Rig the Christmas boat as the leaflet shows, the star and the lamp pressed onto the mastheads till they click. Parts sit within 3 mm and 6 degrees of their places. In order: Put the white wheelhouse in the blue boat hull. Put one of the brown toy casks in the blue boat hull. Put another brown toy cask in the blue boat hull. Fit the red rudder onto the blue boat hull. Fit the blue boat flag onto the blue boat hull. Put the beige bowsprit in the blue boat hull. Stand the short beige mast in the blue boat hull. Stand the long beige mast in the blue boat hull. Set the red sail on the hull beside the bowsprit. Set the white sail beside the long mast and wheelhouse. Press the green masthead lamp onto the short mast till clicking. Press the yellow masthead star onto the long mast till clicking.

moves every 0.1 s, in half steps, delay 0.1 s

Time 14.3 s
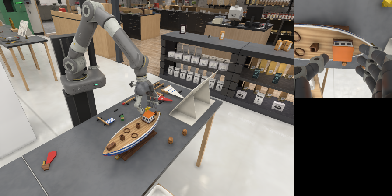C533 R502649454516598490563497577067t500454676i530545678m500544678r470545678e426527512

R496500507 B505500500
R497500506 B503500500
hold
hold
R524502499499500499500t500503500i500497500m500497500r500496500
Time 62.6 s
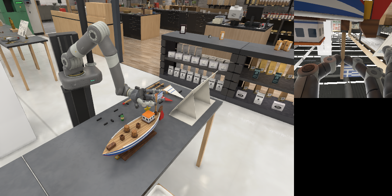C533 R514648467582500443557500582003t500485675i530598675m500511677r470594676e432553502

R499518501
R500522500
R500522500
R500518500
hold
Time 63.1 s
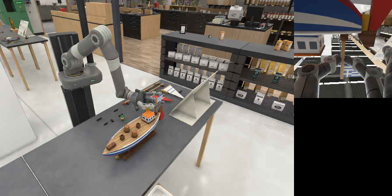C533 R514654467582500443557500582003t500485675i530598675m500511677r470594676e435558500

hold
Rt500507497i500499500m500490496
Rt500503499m500496499
Rt500499500i500501500m500501500
Rt500498500i500501500m500502500
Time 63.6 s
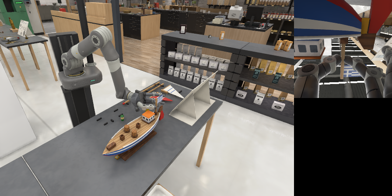C533 R514655467582500443557500582004t500485675i530597675m500512678r470594676e435559500

Rt500497500m500503500
Rt500496500m500503500
Ri500503498m500504500r500504498
Rt500498500i500513492r500514493
Ri500515491m500503500r500517491
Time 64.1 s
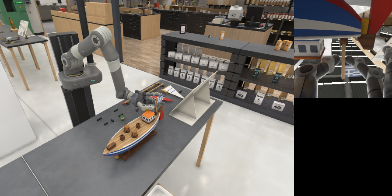C533 R514655467582500443557500582012t500480675i530600675m500516678r470596675e435559500

Ri500516489r500521488
R499500501i500514490r500514491
Ri500511491r500512491
Rt500499501i500508493r500507494
Rr500506495
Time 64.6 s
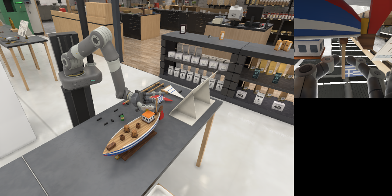C533 R514655468582500443557500582015t500480675i530622660m500518678r470620661e435559500

Ri500505496
Ri500503497
R484500510i500505496
R464500524t500498500i500502498m500502500
R452500536506504500500t500496500m500504500
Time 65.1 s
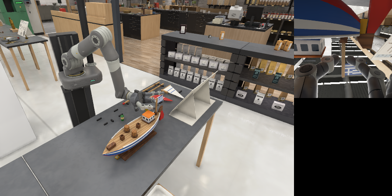C533 R512655469582500443557500582016t500479676i530624658m500518678r470625657e435559500

R449504545508510500500
R457508548514516500500e500496506
R467510546521522502500e501492513
R471512545524526502500e506488523
R474512548524528502500e507488527
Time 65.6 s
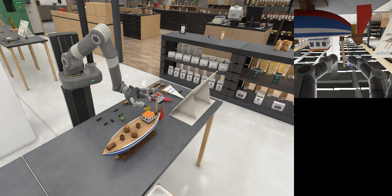C533 R500657481574510433567490573024t500475676i530625657m500522678r470625657e434556502

R476512547525528503500e505486528
R477512545527526502500
R477512545527526502500
R477514545525528503500
R477512542525528503500
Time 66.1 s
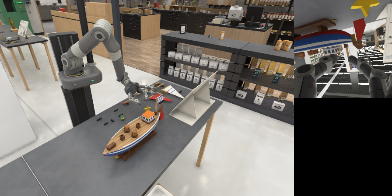C533 R492661494555529422583476550024t500475676i530625657m500522678r470625657e435552509

R477512542525526503500e494486514
R476512544525526503500e493488510
R477512542527528502500e493488510
R478512544527528502500e493488507
R477510542525526503500e493490504
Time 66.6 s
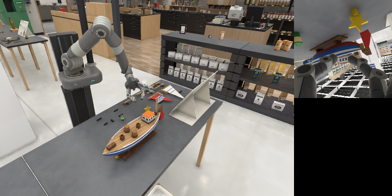C533 R485665505534549420593469520024t500475676i530625657m500522678r470625657e434548514

R476512541525526503500
R476512541525526503500
R477512539525526503500
R477512539525526503500
R477512539525526503500
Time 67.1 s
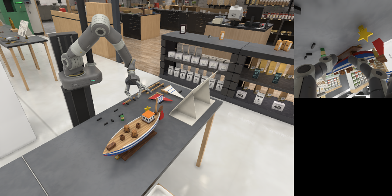C533 R478669517513568428595470490024t500475676i530625657m500522678r470625657e432546515

R477512539527526502500e492500480
R474512539528526503500
R474514537527526504500
R476514538525526503500
R477512539525526503500
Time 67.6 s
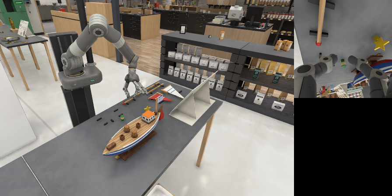C533 R470673529496584446589479460024t500475676i530625657m500522678r470625657e430545511

R477512537524524502500
R477512534524522502500
R481510527520518503500
R487506518513514502500
R493504510507508501500
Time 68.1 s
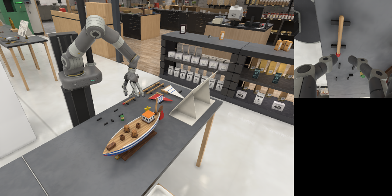C533 R465676539485593466579491440024t500475676i530625657m500522678r470625657e428546505

hold
hold
R500518500e510516490
R501534501501500499500
R501540501
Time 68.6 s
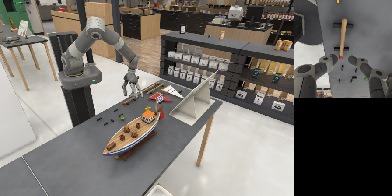C533 R464679540484594469578493438024t500475676i530625657m500522678r470625657e428548504

R500540503
R500534503
R500528500
R500524500
R500520500
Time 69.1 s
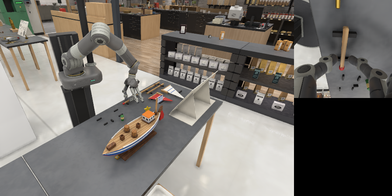C533 R464689540484594469578493438024t500475676i530625657m500522678r470625657e434555503

hold
hold
Rt500505500m500495500
hold
Rm500495500
Rt500505500m500495500
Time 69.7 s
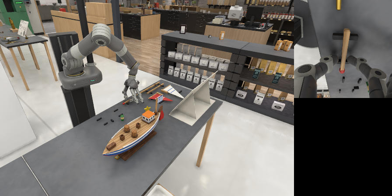C533 R464690540484594469578493438018t500478676i530625657m500519678r470625657e435556503

Rt500505500m500495500
R500502497t500505500m500495500
Rt500505500m500495500
Rt500501500m500499500
Rt500503498i500498502m500494497r500499501
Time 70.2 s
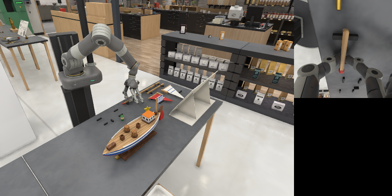C533 R464690540484594469578493438007t500483676i530625657m500514679r470625657e435556503

Rt500507497i500493506m500489495r500495504
Rt500509496m500485493r500491507
Ri500493506r500492507
Rt500509497i500492506r500492506
Ri500492506m500487495r500492506
Ri500492506r500492506
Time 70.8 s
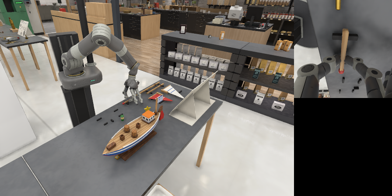C533 R464691540484594469578493438005t500484675i530617664m500512677r470616664e435557503

Ri500492505r500492505
Ri500493505
R500494500i500496503r500497501
R500484500i500496502r500496502
R500468494t500505498i500501499m500491496r500494503
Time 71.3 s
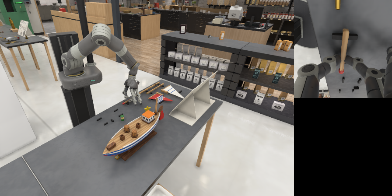C533 R464690540484594469578493438005t500484675i530606671m500512678r470605672e435556503

R497454483t500503499i500503498m500495498
R495450460i500508495r500497501
R491458431i500509494m500493498
R489466409t500505498i500505496m500492497r500499500e435476451
R488470402t500506498i500502499m500490496r500498501
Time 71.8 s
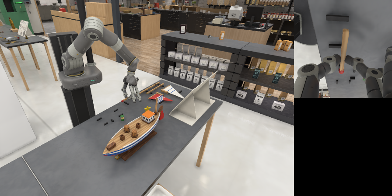C533 R463679531485594469578492438006t500484676i530607671m500513678r470599674e424547499

R487472401t500507497m500489495r500497502
R488474402t500508497i500502498m500487495r500497502
R489474401t500509496m500486494r500497501
R489474401i500499501
R488474402i500494503
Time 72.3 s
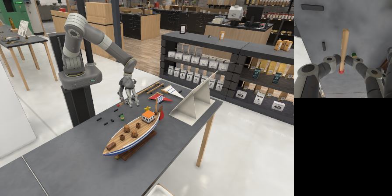C533 R460671503485594470578493438005t500484675i530607670m500512678r470596676e405542488

R488476402e444498471
R488476400t500508497i500497502
R488474400i500496502
R488474402
R488474402i500498501
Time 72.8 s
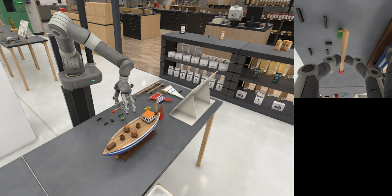C533 R457664475484594470578493438005t500484675i530603673m500512678r470595676e389541480

R488474402i500498500
R488474402
R488474402e466516477
R489474401i500496502
R488474400
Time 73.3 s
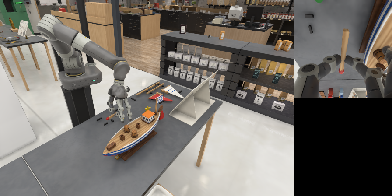C533 R454656448484594470578493438005t500484675i530598675m500512678r470595676e379543475

R487474401
R488474402
R489474401
R489474401499498501500
R488474402
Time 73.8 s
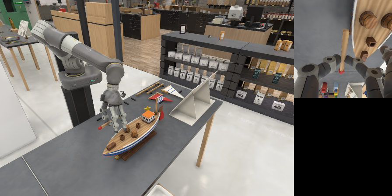C533 R451649420484594470578493438005t500484675i530594677m500512678r470595676e374549469

R488476402
R487478401
R489488401
R491504402
R492532424
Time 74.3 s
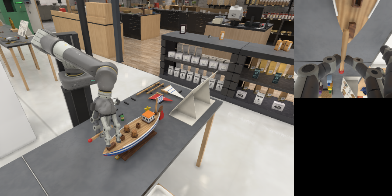C533 R447643392484594470578494438005t500484675i530594677m500512678r470595676e375558463

R495564458
R500570486e497540480
R501556499
R503534503t500507497m500489495
R503514503t500504498m500493497
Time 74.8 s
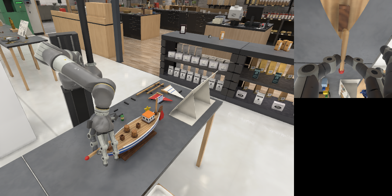C533 R446657381484594470578494438005t500484675i530594677m500512678r470595676e378571456

Rt500503499i500503498m500495498r500502499
Ri500505497r500505498
Ri500506497r500506498
R490500493i500505498r500505498
R478504480500500497500
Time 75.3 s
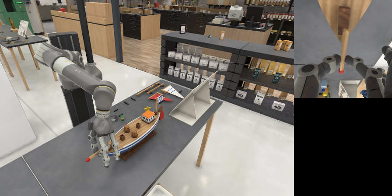C533 R446659381484594469578493438006t500484675i530598674m500513678r470599674e378571456

R470512473i500502499r500501499
R473522476
R487526487499500499500
R501526501
R507520510
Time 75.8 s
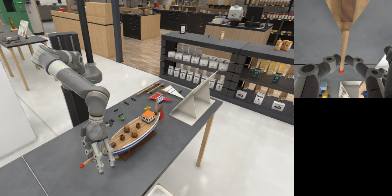C533 R440663376485594469578492438006t500484675i530602673m500513678r470601673e374574455

R510508513
R508500511
R508498511
R511500511
R514500514
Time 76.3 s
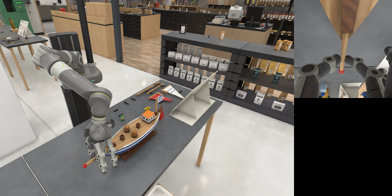C533 R443666379485594469578491438006t500484675i530602673m500513678r470602673e375574455

R514500517
R513500516
R513500516
R514500517
R514498517
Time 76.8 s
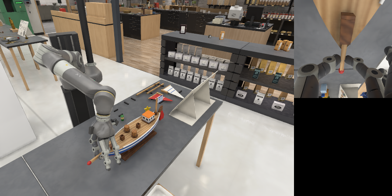C533 R446666383485594469578491438006t500484675i530602673m500513678r470602673e377573455

R513498516
R510500513
hold
hold
Rt500503499m500495498
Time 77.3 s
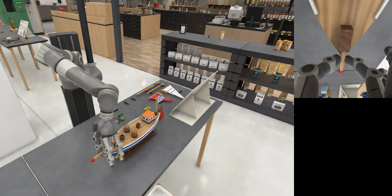C533 R449666386485594468578491438006t500483676i530602673m500513678r470602673e378572456

Rt500501500m500498500
Rt500499500m500501500
Rt500498500m500502500
Rt500496500m500503500
Rt500495500m500504500
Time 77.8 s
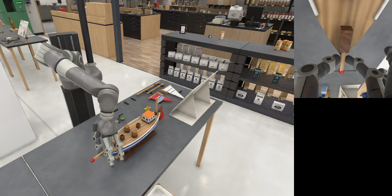C533 R449666387485594469578491438009t500482676i530602673m500515678r470602673e378572456

Rt500495500i500511493m500506500r500511493
Ri500516490r500515491
Ri500516489m500504500r500515490
Ri500512491r500512492
Ri500508493r500509493
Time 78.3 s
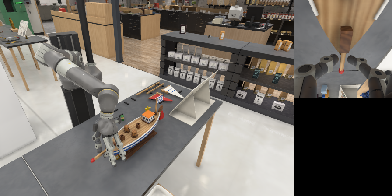C533 R449666387485594469578491438020t500477676i530617663m500521678r470616664e378572456

R500498500i500506495r500507495
Ri500504497
hold
hold
R503476506r500501499
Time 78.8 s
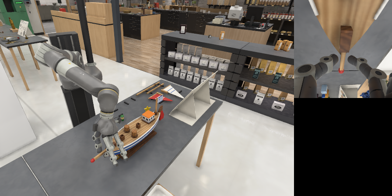C533 R449666386485594469578491438021t500477676i530625657m500521678r470624658e378572456

R506452511t500499500m500501500
R506432514
R506422511
R504412510501502501500t500499500
R507408518501506499500
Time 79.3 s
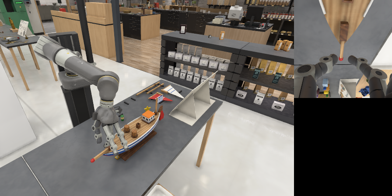C533 R451649389486594468578491438023t500476676i530625657m500522678r470624657e377564460

R515432544503518494500
R524464569503530492500
R531490579504536490500
R531504582504536490500
R528512582504536490500
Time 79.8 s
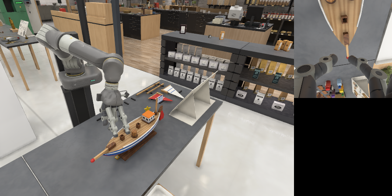C533 R456637405486595474561487422024t500475676i530625657m500522678r470625657e380552467

R528516582504534490500e511482517
R529518581506534489500
R529516581506534489500
R528516582506536489500
R528516582504536490500
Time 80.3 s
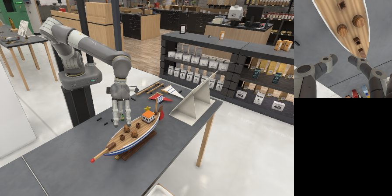C533 R464641428488598481530485406024t500475676i530625657m500522678r470625657e383546473

R529516581504534490500
R529516581504534490500
R528516582504534490500
R529516584504534490500
R529516581506534492500e513498507
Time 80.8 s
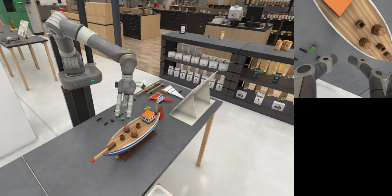C533 R472646452492599488494487401024t500475676i530625657m500522678r470625657e388540481

R528516582507536493500e511504500
R528516579507536493500e513508496
R529516584506534494500e517508497
R529516584507534496500e520512494
R529516581507536496500e523512497
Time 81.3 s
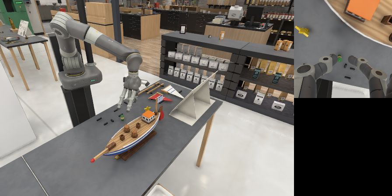C533 R480651475496600495460494408024t500475676i530625657m500522678r470625657e393540482

R528516579507536496500e523516494
R528516582507534496500e524514499
R529516581507534496500e525516497
R529516581507536496500e528516500
R528516579509536497500e528518497
